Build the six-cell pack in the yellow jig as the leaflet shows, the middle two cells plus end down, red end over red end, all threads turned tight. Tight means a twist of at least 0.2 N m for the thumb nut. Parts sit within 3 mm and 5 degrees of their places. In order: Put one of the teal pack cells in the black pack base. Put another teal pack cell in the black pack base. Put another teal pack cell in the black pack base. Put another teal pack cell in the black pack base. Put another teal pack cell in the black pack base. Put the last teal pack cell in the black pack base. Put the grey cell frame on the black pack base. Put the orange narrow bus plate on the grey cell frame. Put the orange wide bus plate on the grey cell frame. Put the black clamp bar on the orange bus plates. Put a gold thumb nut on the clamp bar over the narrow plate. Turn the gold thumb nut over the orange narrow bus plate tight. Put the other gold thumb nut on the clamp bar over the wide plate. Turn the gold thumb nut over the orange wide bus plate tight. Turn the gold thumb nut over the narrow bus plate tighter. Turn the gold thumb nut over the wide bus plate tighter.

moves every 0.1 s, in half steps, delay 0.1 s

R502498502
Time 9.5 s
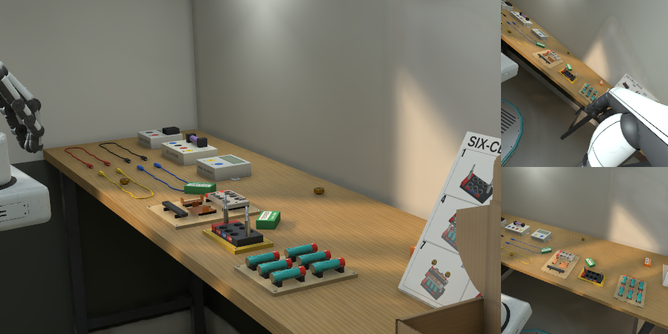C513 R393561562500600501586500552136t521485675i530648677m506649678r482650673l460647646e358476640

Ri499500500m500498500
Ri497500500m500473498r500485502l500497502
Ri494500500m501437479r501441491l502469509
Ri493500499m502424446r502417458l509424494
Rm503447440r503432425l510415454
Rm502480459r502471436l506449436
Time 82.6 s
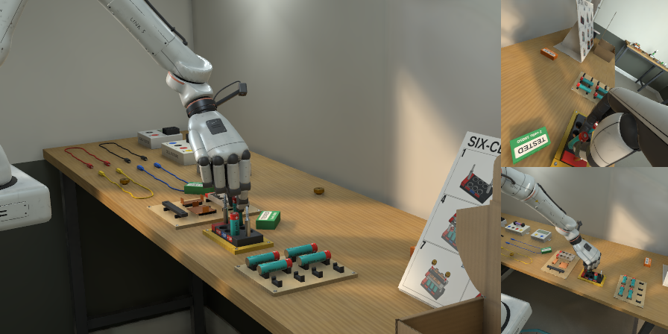C513 R489620675507599509539506408004t522549677i523584678m510563596r486559585l470557577e396481682

Rt500504499m499500499
Rt500505499r500500499l501500499
hold
R498492500m500500499l500501499
R498486500
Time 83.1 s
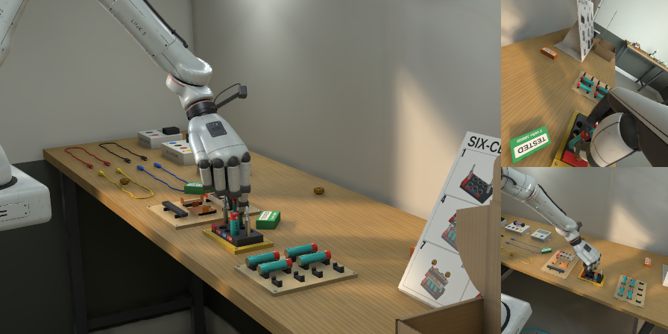C513 R489620675507599509539506408003t522549677i522585678m509563595r486559584l470557577e396481682

R498486500t501504499r500501499
Ri501496499r500501500
Rm500499501r500500501l501499501
hold
R500498500i500496499m500500501
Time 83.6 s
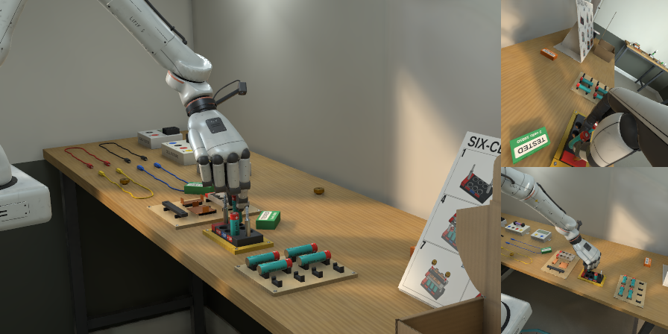C513 R489618675507599509539506408003t522548677i523584678m509562595r486559585l469557577e395480681

R500498502496500501500
R501498504489500502500
R501498506483500505500
R501500506480500506500
R501504504485500503500
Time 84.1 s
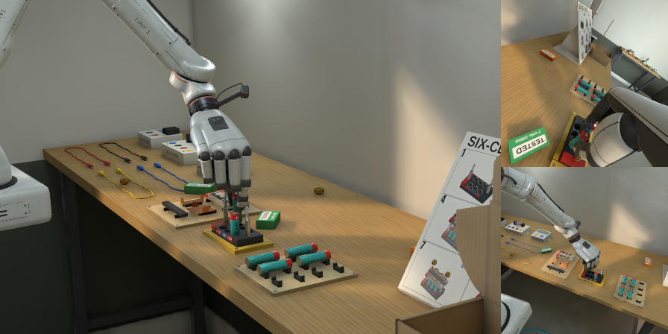C513 R489618676504600500539498408004t522549677i522585678m509562596r486559585l469557577e397482684

R500510502491500502500
R500514500496500501500
R498518500
R498522500
R498522500
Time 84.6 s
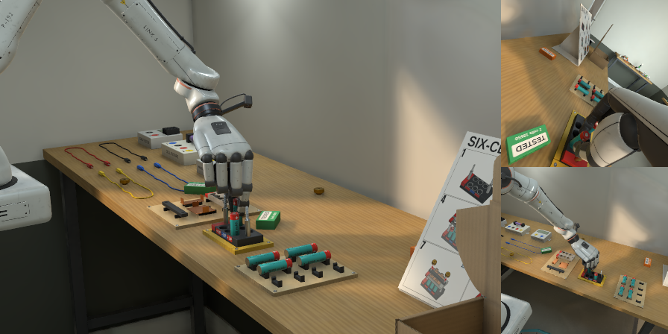C513 R490622676503600493539493408004t522549677i522585678m509562596r486559585l469557577e402485687

R498514498
hold
R498498500
R498500500
Rt500503499i500497499r500500501
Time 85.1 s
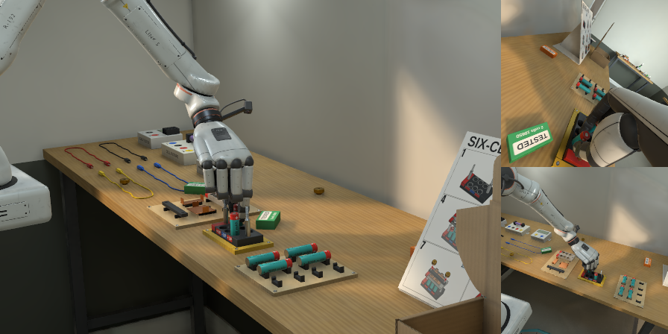C513 R490625676503600494539493408004t522549677i522585678m509562596r486559585l469557577e404486687

Rt500501500i500499500r500500501
R498498500t500499500i500501500r500500499
Rt500499500i500501500r500500499
Rt500498500i500502500
Rt500497500i499503500
Rt500494500i499506500m500500501r500500501l500500501
Rt500490500i499511500m500500503r500500503l500500502
Rt500490500i500510500r499501505
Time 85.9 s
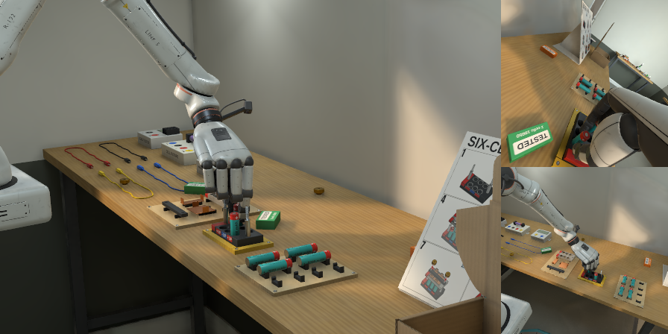C513 R490625676503600494539493408010t522544677i522588678m509563596r486559585l469557577e404486687

Ri500507500m500500503l500500502
Rm500500503r500500503l500500502
Rm500500503r500499502l501500502
Rm500500503r500499502l501500502
R498494500m499500503r500499502l501500502
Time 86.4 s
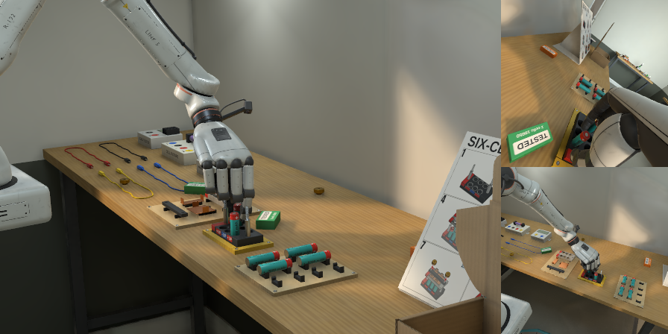C513 R490625676503600494539493408025t521534677i522599678m509562602r486558591l469557581e404486687

R498488500r500499502l500500502
R498472498m500499502l500499502
R498450498
R499424496m500500501l501499501
R503412486500500502500
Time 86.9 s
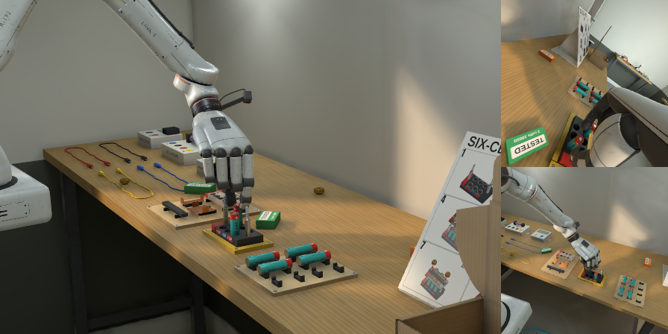C513 R490617676503600494539493408025t521534677i522599678m509561605r486557594l469556584e400484686

R514432452496500509500
R525464417494498519500
R533488401493498523500
R534496397492500521500
R532498396492500521500
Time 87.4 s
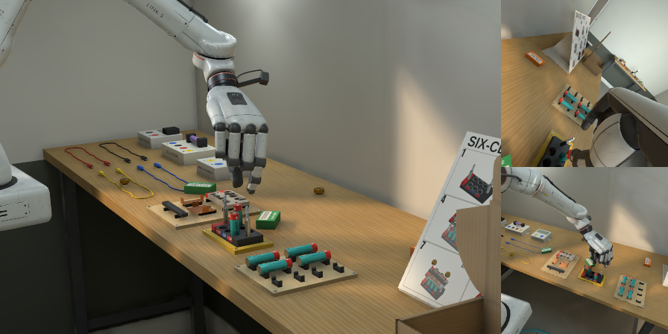C513 R495604658489599490540495409025t521534677i522599678m509562605r486557594l470555584e398482680

R532500394492498521500
R533502392492498521500
R532506394490498520500
R531520402489498522500
R529540410489498522500
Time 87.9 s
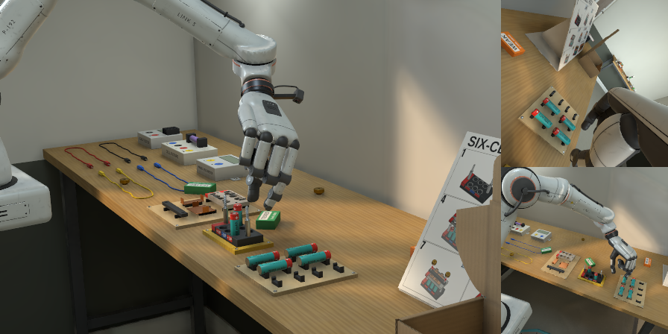C513 R503605630469594484542498409025t521534677i522599678m509562605r486557594l470555584e412491671

R524562425492498521500
R517570446492498517500
R511560466493498513500
R506540479494498507500
R502518490
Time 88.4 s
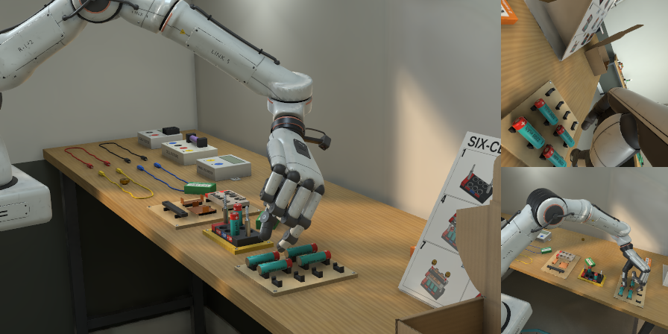C513 R507620614453586478543501410025t521534677i522599678m509562605r486557594l470555584e428509665

hold
hold
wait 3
R496498501
hold
hold
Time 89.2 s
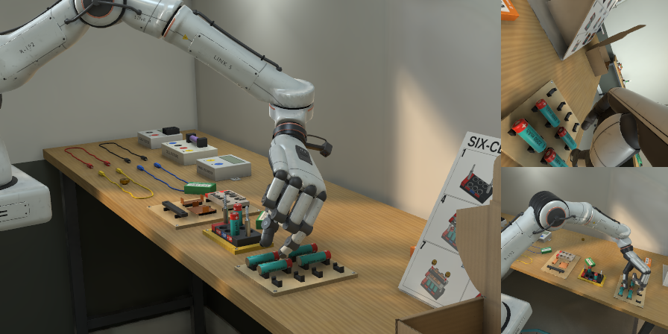C513 R508621613453586477544500410025t521534677i522599678m509562605r486557594l470555584e430511664

R498496502
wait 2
R498512498
R501524494500498502500t500504500i500496500
R501532494t500509500i500491500
R500528498t500513500i500487500
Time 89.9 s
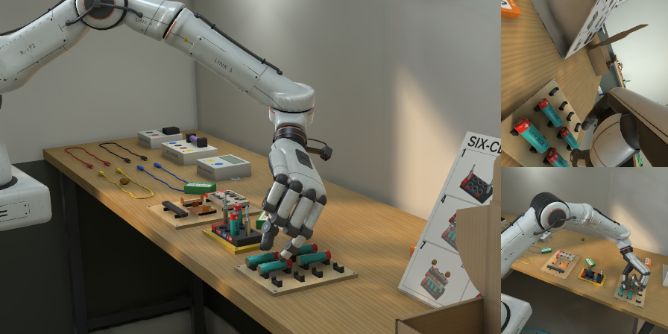C513 R508624613453585477544500410024t521535677i522599678m509562605r486557594l470555584e431513664

R498528502t500502499i500497499
R497522504t500502499i500497499m500500499r500500499l500500499
R495514505t500502500i500497500m500500501r500500501l501500500
R495504505t500503500i500497500m500500501
Rt500503500i500496500m500500501l500500501
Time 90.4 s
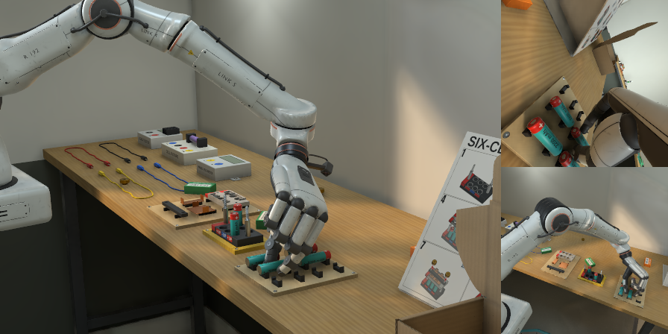C513 R508631613453585477545500410011t521543676i522589678m509562605r486557593l470555584e433517664

R498496502t500501500i500499500m500500499r500500499l500501500
Rm500500498r500500498l500500499
Rt500499500m500500499r500500499l501500500
Rt500501500i500499500m500500499r500500499l500500499
R502498502m500500501r500500501l500500501
R504498503m500500499r500500499l500500499
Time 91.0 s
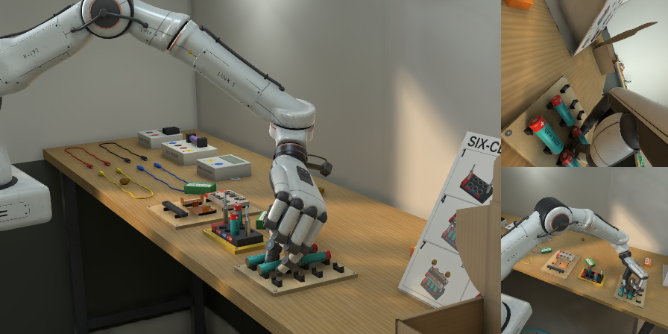C513 R508631613453585477545500411006t522546677i522585678m509562605r486557593l470556584e433517664

R505498505i500499500
R505496505t500501500m500500498r500500498
Rm500500499
R502494502t500499500i500502500m500500501r500500501l501500501
R504488503i499503500m500500502r500500502
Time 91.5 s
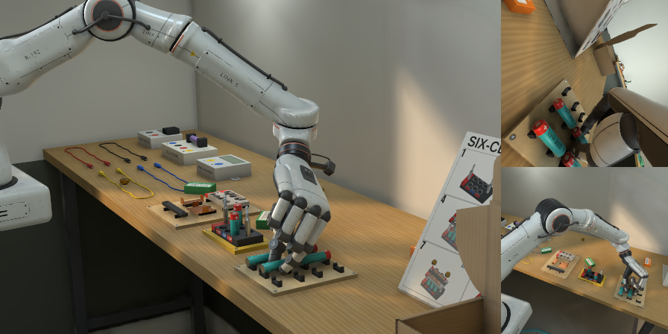C513 R509631614453585477545500410005t522547677i522585678m509562603r486557592l469556583e433518665

R509484506
R516488510t500499500l500500501
R520496512
R516506512
R509512506
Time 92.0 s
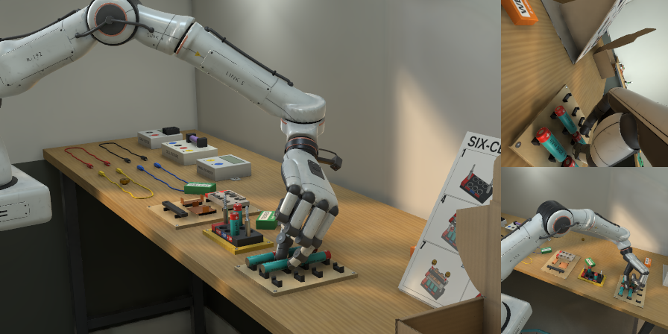C513 R514629616453585477545500411008t521545677i522587678m509562605r486557594l470555585e435520666

hold
R500502500
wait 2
Rt500503500i501497500
Rt500505500i501494500
Rt500505500i500497500
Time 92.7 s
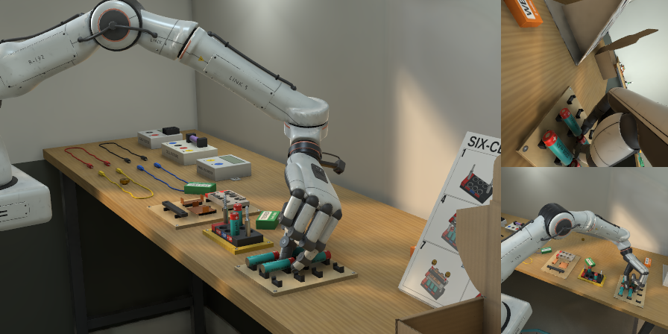C513 R515631617453585477545500411008t521545677i522587678m509562605r486557594l470555585e436523666

Rt500501499i500498499l501500499
Rm500500498r500500498
Rl500500498
Rm500499498r500500498
Rm500499498
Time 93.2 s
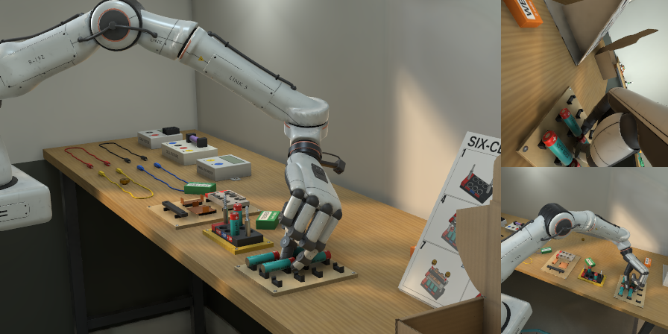C513 R515631617453585477545500411005t522547676i522585678m509562604r486557592l470555583e436523666

hold
hold
R496484501r500501499
R496470501
R498450502
R498440502
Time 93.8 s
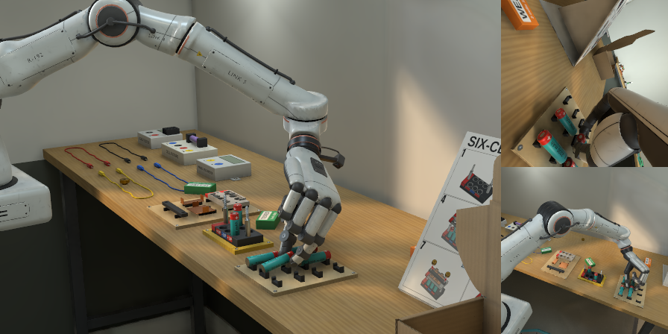C513 R515627617453585477545500410005t522547676i522585678m509562602r486558591l469555583e435521666

R498434500
R498438500500500500500
R498452500
R498466502
R498484502
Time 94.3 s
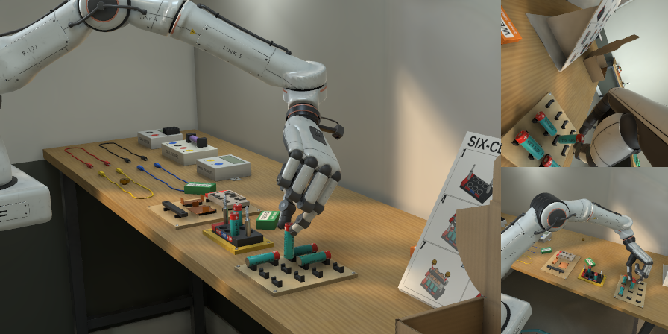C513 R515613617453585477545500411005t522547676i522585678m509562602r486558591l469555583e431514666

hold
hold
hold
R489486512500498498500t500503500i500498500
R480476528500494498500t500505499i500496499m500500497r500500498l501501497
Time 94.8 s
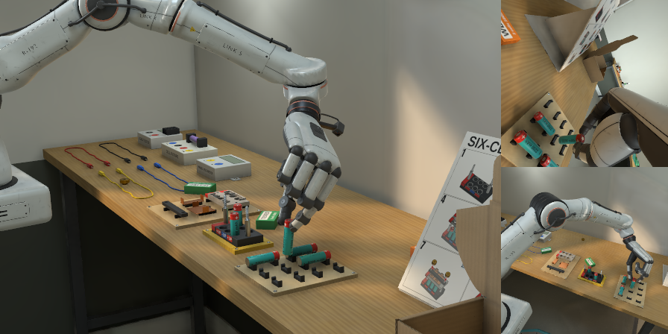C513 R515612617453585477545500411005t522547676i522585678m509562602r486558591l469555583e431513666

R469460549501490496500m500500496r500500496
R462452564501490496500m500500496r500500496l501501496
R455448576501488496500m500500497r500501497
R450454583502486498500
R447462589502486498500i501496499m500500498l500501499
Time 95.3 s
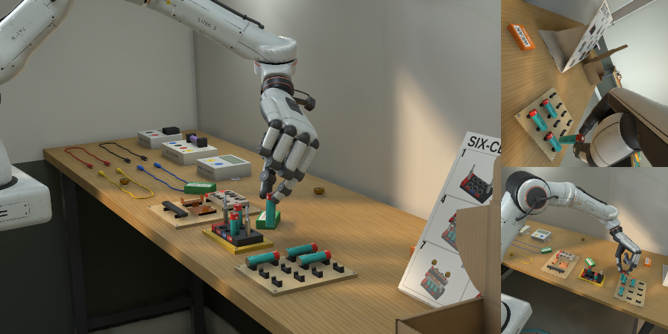C513 R506601632459587473554499416004t522548676i522584678m509562597r486558586l470557578e419498672

R444472590503486496500t500505499r499501498l500501499
R444486592503486496500m500501498
R443492594502488498500l500500499
R443496594502488498500
R446500591502488498500
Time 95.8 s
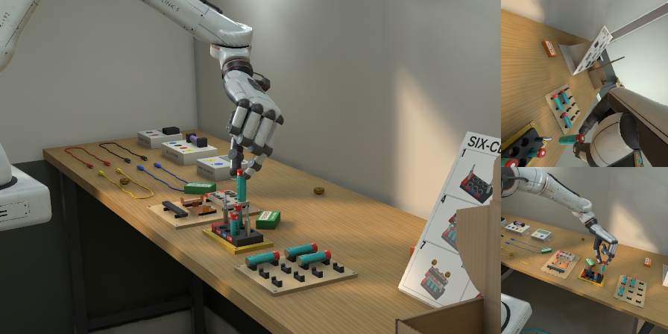C513 R492596657467589468565497424004t521548676i523584678m509563595r486559584l469558577e403485681

R453508578502490500500
R463520562502492500500
R478530536
R491532514
R497520504502500502500
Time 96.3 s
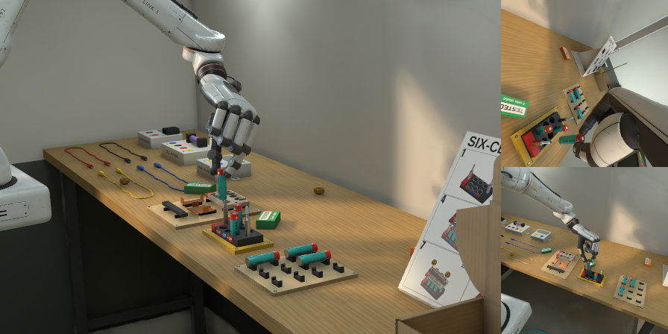C513 R483601673471589466570496429004t521548676i523584678m509563595r486559584l469558576e395481686

R498506500t501503499i500497499
Rm500499501r500500501l501500501
hold
hold
hold
hold
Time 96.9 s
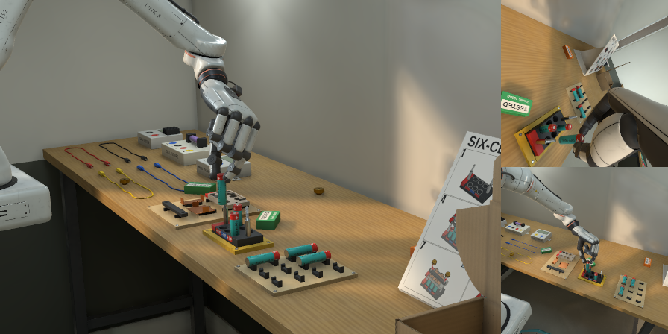C513 R483603673470589466570497429004t522548676i522584678m510562596r486559585l469558577e397482687

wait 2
R498514498502500498500
R499530496503500496500
R499544496
R498546498
R498540500
R498528500
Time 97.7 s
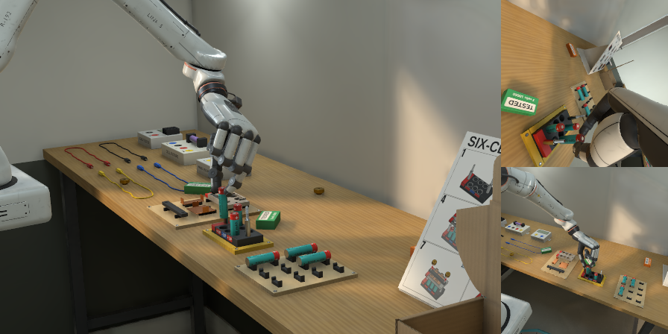C513 R483611673471590467570497429004t522548676i522584678m510562596r486559585l469558577e401484688

R500520500
R498520500
R498520500
R498520500
R500514500
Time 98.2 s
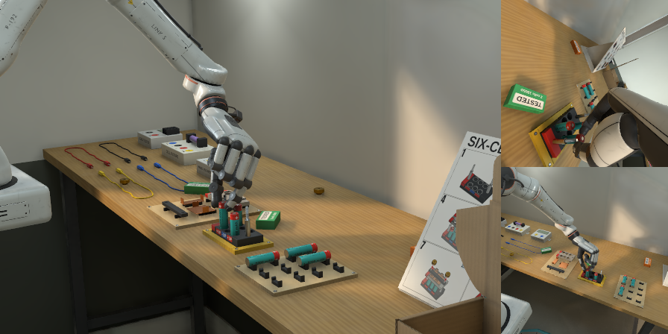C513 R483618673471590467570497429004t522548676i522584678m510562596r486559585l469558577e404487689

hold
hold
hold
Rt500503499i500498499
Rt500501500i500499500
R498496498t500499500i500501500
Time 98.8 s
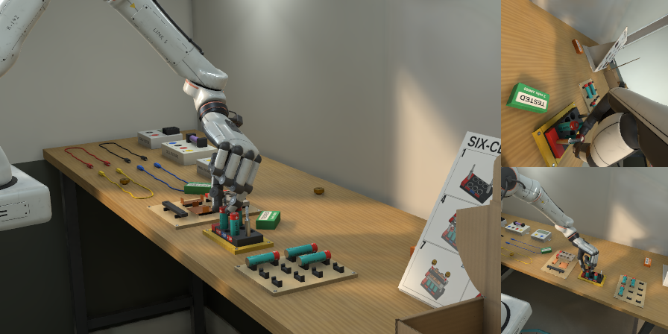C513 R483620673471590467570497429004t522548676i522584678m510562596r486559585l469558577e405488690

Rt500498500i500501500
Rt500498500i500502500
Rt500498500i499503500
Rt500495500i499507500m500500501r500500501l500500501
Rt500489500i499512500m500499504r500500503l500498503
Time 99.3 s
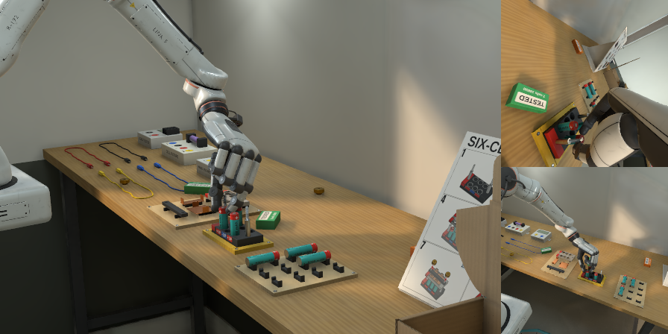C513 R483620673471590467570497429008t522545676i522586678m510562596r486559585l469558577e405488690

Rm499500507r500501504l501498504
Rm499500507r500500503l501498504
Rm499500503r500500503l501500502
Rm500500502r500500503l500500503
Rr500499502
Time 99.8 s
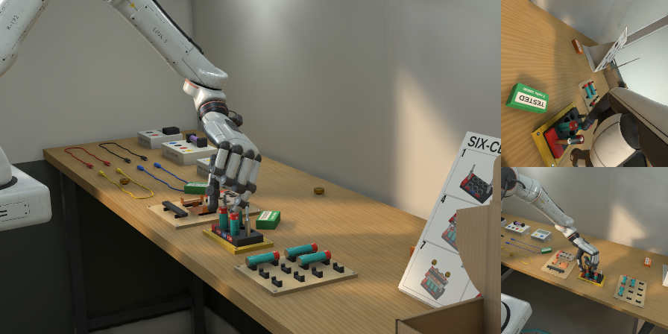C513 R483620673471590467570497429024t521535676i522599678m509562604r486559590l470555582e405488690

R498496500m500500502r500499502
R498490500
R498470500r500499502
R502452492r500499501l501500500
R523448470502504500500
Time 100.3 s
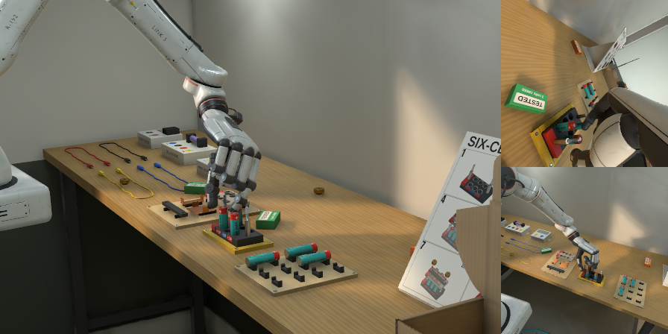C513 R483617673471590467570497429024t521534676i522599678m509561605r486558593l469555584e404487689

R547458442502510500500
R563474423502514502500
R568488418500514502500
R571494413500514502500
R571498415500512500500
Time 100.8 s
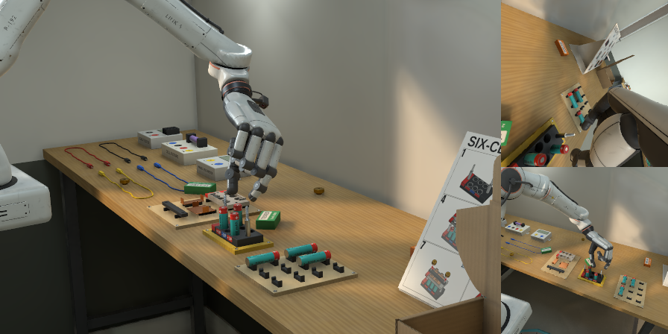C513 R496608658467590472564499423024t521534676i522599678m509561605r486557594l470555584e409489682

R571500415498512500500
R571500415498514500500
R569508416498514500500
R566520418498514500500
R555540432498512500500
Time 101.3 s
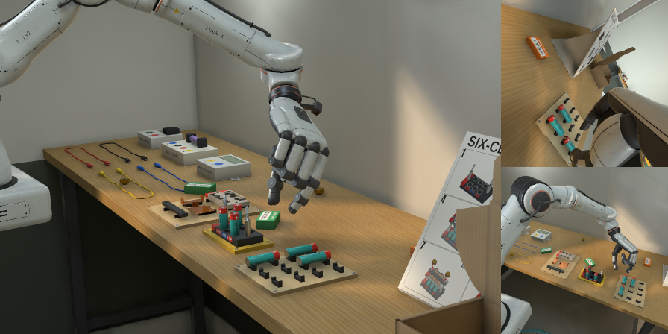C513 R515609635461589477553501415024t521534676i522599678m509561605r486557594l470555584e425504673

R544554448498510500500
R530550465498508500500
R519534479
R508514491496502497500
hold
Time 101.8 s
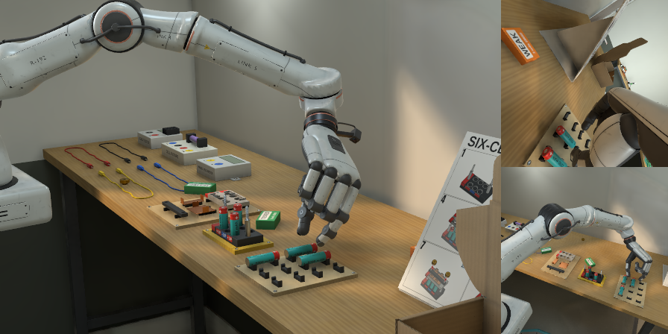C513 R526620622458589480544501410024t521534676i522599678m509561605r486557594l470555584e437525668

R500498502
hold
R498500502
R498510498500498500500
R501522496t500502500i500497500
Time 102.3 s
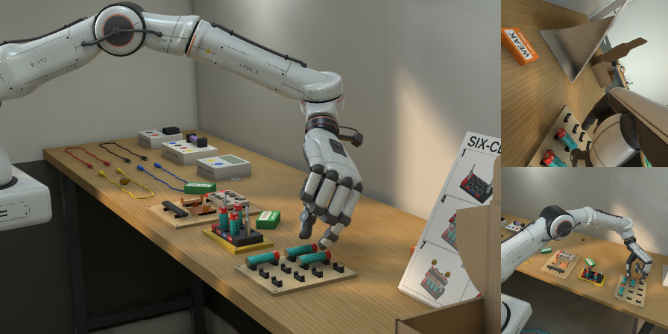C513 R526621622458589479544500410024t521534676i522599678m509561605r486557594l470555584e437526668

R501530496t500508500i500491500
R500530500t500511500i501488500
R498526502t500510500i501488500
R495522503t500503500i500494500
R495512505t500502500i500497500
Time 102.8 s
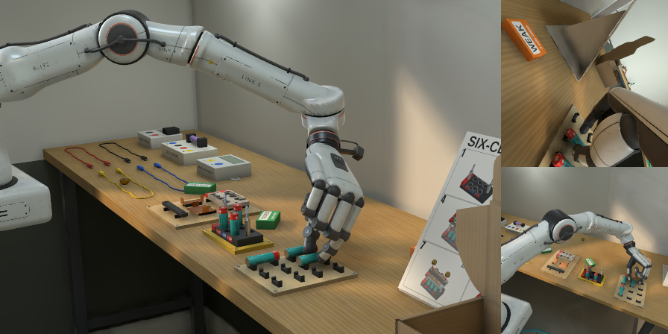C513 R527629621458588479544500410008t522545676i523587678m509561606r486557594l470555584e439530667

R495504505t500499500i500499499m500500499r500500499l500500499
R497498504t500501500i500498499m500500498r500500498
Rm500500497l500500498
Rr500500498
Ri500499500
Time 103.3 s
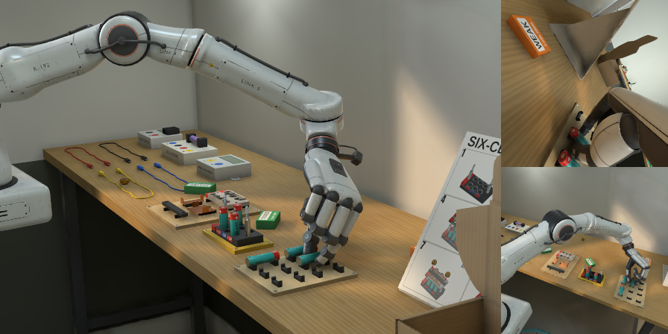C513 R526631622459589479545500410006t521545677i523583678m509562604r486557592l470555583e439530668

hold
Rm500500499
hold
R498496502
hold
hold
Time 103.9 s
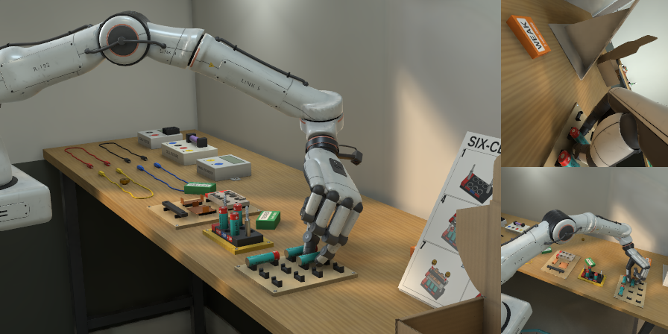C513 R526631622459589479545500410006t521545677i523583678m509562602r486557591l470555582e439530668

hold
R502496502
R505498505
R507498506
R507498506
hold
